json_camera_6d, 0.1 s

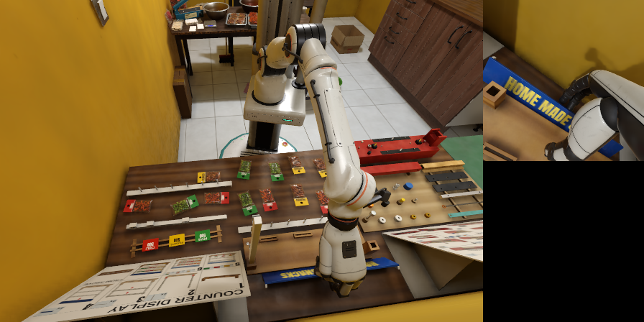R 261 292 633, -3 48 87, 12 87 -48, 84, tips 22 11 177, 33 122 178, 9 112 178, -14 57 94, -30 56 85. Base. Camera 743, 1 -61 -79
{"arm": {"position": [0.261, 0.292, 0.633], "rotation": [0.992, -0.091, 0.083, 0.120, 0.870, -0.478], "gripper": 0.084, "thumb": [0.022, 0.011, 0.177], "index": [0.033, 0.122, 0.178], "middle": [0.009, 0.112, 0.178], "ring": [-0.014, 0.057, 0.094], "little": [-0.030, 0.056, 0.085]}, "base": [0.000, 0.000, 0.000]}

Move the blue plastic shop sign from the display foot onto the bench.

{"arm": {"position": [0.261, 0.295, 0.632], "rotation": [0.992, -0.089, 0.085, 0.120, 0.859, -0.498], "gripper": 0.078, "thumb": [0.022, 0.014, 0.177], "index": [0.033, 0.119, 0.178], "middle": [0.009, 0.106, 0.178], "ring": [-0.014, 0.057, 0.094], "little": [-0.030, 0.056, 0.084]}, "base": [0.000, 0.000, 0.000]}
